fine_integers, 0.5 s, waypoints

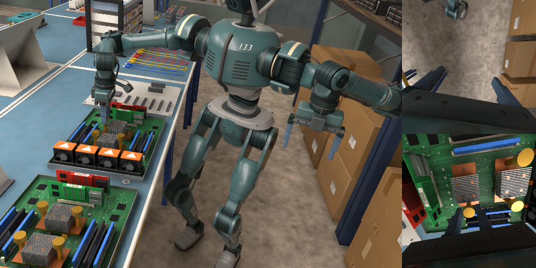R 448 -276 75, 1 -1 -100, 82 57 0, 31. L 351 408 219, 0 0 -100, -26 97 0, 110. Base. Camera 1183 567 679, -74 -44 -50, -57 81 12
44755,-27619,7514,14433,27770,-93,3063,35090,40811,21853,4098,-31123,43,11000,0,0,0

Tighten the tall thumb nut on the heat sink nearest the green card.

44747,-27644,7596,-2072,31293,-155,3063,35083,40794,21848,4096,-31125,43,11000,-2,-1,-1
